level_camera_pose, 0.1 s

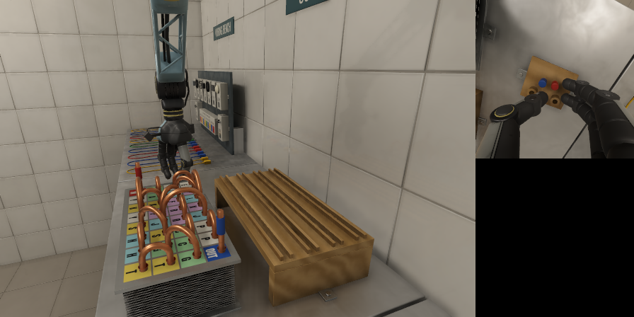R -197 325 823, 1 100 -1, -63 1 78, 23, tips 0 -25 176, 30 22 178, 0 22 178, -30 125 157. Camera 382, -1 32 95, 100 2 0
R451581456501600499437501578023t500500500i500500500m500500500r500500500

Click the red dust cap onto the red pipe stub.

R451581456501600499437501578021t500501500i500498500r500499501
